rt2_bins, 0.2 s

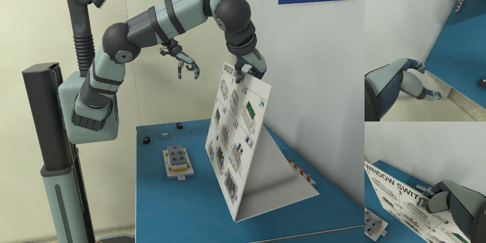R 487 -391 343, -22 54 -81, 97 1 -25, 0, tips 13 32 104, 18 42 105, 4 42 105, -11 41 102. L 458 254 228, 0 1 -100, -94 35 0, 64, tips 12 -1 105, 20 -77 105, 5 -77 105, -8 -33 56. Base. Camera 228 -1108 517, 13 93 -35, 99 -16 -6

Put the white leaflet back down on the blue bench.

0 128 166 126 128 128 130 253 128 128 128 128 128 128 128 128 128 128 128 128 128 128 128 128 128 128 52 128 128 128 128 128 128 128 128 128 128 128 128 128 128 128
